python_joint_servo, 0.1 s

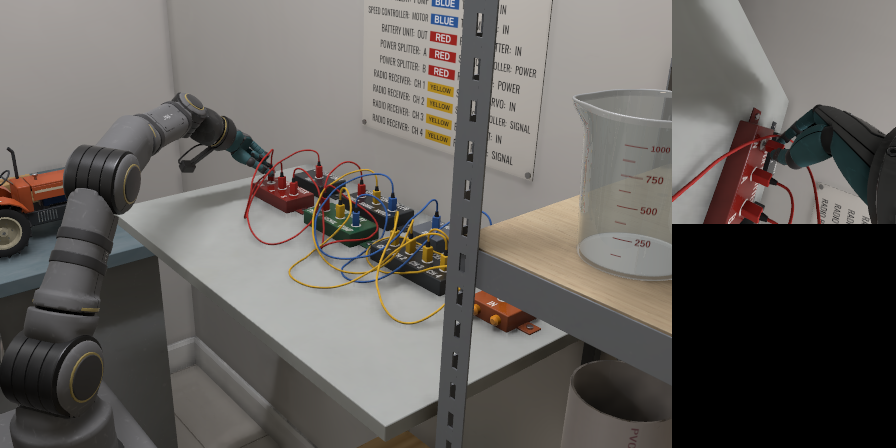R joints -33 30 11 65 -54 47 1, 584 297 51, 54 -50 -68, 68 74 1, 0, tips 11 31 104, 13 49 106, 6 37 55. Torso joints 323. Base. Camera -134 -864 511, 56 73 -39, 80 -61 0
arm.servo_j([-0.579, 0.517, 0.199, 1.134, -0.937, 0.823, 0.016])
arm.gripper.move(0.000)
arm.move_thumb(0.011, 0.031, 0.104)
arm.move_index(0.013, 0.049, 0.106)
arm.move_middle(0.006, 0.037, 0.055)
torso.move(0.323)
base.move(0.000, 0.000, 0.000)

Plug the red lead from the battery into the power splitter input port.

arm.servo_j([-0.580, 0.514, 0.191, 1.171, -0.948, 0.802, 0.043])
arm.move_thumb(0.016, 0.058, 0.092)
arm.move_index(0.019, 0.022, 0.092)
arm.move_middle(0.006, 0.037, 0.054)
